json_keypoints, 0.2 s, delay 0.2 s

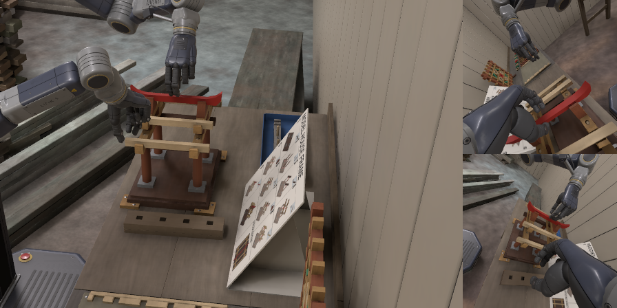R 453 -250 288, 0 -1 -100, 34 94 -1, 28, tips 15 25 124, 24 68 125, 6 68 125, -10 40 66, -22 39 60. L 521 1 288, 2 -1 -100, 1 100 -1, 28, tips 15 -25 125, 24 -68 125, 7 -68 126, -10 -41 65, -22 -39 59. Base. Camera 811 -1498 1026, -8 85 -52, 99 11 3
{"right": {"points": [452.2, -249.4, 407.6, 444.5, -272.7, 287.7, 460.6, -227.7, 287.5], "thumb": [15.1, 25.5, 124.2], "index": [24.0, 68.5, 125.3], "middle": [6.3, 68.0, 125.2], "ring": [-10.1, 40.2, 65.9], "little": [-21.7, 39.3, 59.6]}, "left": {"points": [519.6, 2.2, 407.9, 521.7, 24.9, 287.7, 521.1, -23.0, 288.2], "thumb": [15.0, -25.3, 124.6], "index": [23.5, -68.2, 125.0], "middle": [6.5, -68.1, 125.5], "ring": [-9.9, -40.8, 64.6], "little": [-21.7, -38.8, 58.7]}, "base": [0.0, 0.0, 0.000]}

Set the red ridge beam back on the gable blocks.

{"right": {"points": [451.8, -249.8, 407.6, 444.3, -273.1, 287.7, 460.4, -228.0, 287.5], "thumb": [14.4, 25.4, 124.2], "middle": [6.3, 68.0, 125.1], "ring": [-10.2, 40.1, 65.9], "little": [-21.0, 39.5, 59.1]}, "left": {"points": [501.3, 61.4, 426.3, 501.4, 84.1, 306.1, 505.1, 36.9, 306.5], "thumb": [15.2, -25.4, 124.6], "index": [23.5, -68.3, 125.0], "middle": [6.5, -68.1, 125.6], "ring": [-9.9, -39.8, 65.6], "little": [-21.5, -38.7, 58.8]}, "base": [0.1, 0.0, 0.000]}
